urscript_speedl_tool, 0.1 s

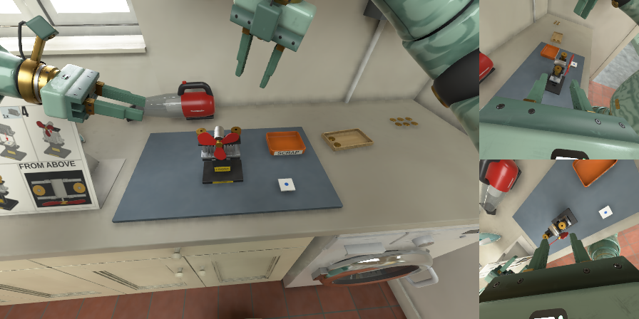R 25 133 355, -24 95 19, 90 29 -33, 41. L -206 188 329, 86 45 24, 26 1 -97, 45. Base. Head -5 46. Camera 1355, 0 72 70, 100 0 0

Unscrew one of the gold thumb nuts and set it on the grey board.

speedl(in_tool([-0.008, -0.035, 0.118, -0.86, -0.08, 1.37]), a=5) # right
rq_move(172) # right
speedl(in_tool([0.015, -0.006, 0.048, -0.06, -0.10, -0.04]), a=5) # left
rq_move(151) # left
set_base([0.000, 0.000, 0.00])
set_head([0.00, 0.00])
